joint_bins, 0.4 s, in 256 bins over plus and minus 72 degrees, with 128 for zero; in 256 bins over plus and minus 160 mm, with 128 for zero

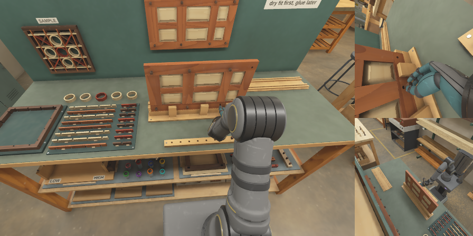R joints 6 29 0 124 29 -39 120, 571 -117 922, 100 -1 2, 0 -64 -77, 5, tips 12 30 104, 20 49 105, 5 47 105. Torso joints 523. Base. Head -5 48. Camera 18 152 1493, 67 -6 -74, -9 -100 0

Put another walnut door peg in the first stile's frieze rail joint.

128 130 128 125 129 129 127 0 128 128 128 128 128 128 128 128 128 128 128 128 128 128 128
